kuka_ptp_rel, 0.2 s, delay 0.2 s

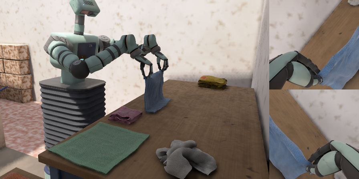R joints 68 39 -35 100 81 -115 85, 582 -113 996, 0 0 -100, 99 12 0, 3, tips 13 32 105, 18 48 105, 3 47 105. L joints 73 50 -45 102 84 -103 84, 583 141 997, 0 0 -100, -99 12 0, 4, tips 13 -31 105, 18 -47 105, 4 -48 105. Torso joints 219. Base. Camera 1019 -1162 1214, -42 87 -25, 90 43 1

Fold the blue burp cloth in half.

R: PTP_REL {A1 -2.12, A2 0.92, A3 -0.87, A4 4.09, A5 -0.31, A6 -0.71, A7 2.83}
R: GRIP(1.6)
L: PTP_REL {A1 -2.06, A2 1.28, A3 -0.59, A4 4.24, A5 -1.01, A6 -0.19, A7 2.76}
L: GRIP(0.8)
